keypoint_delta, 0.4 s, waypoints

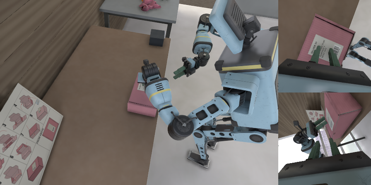R 270 829 842, -83 19 -52, 16 98 10, 32. L 99 870 796, 1 91 41, 100 1 -5, 28. Base. Camera 1762, 5 77 64, 100 -6 0

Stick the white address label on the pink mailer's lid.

R509487503495467497506533504 L527509493500499500500499500 B500500500
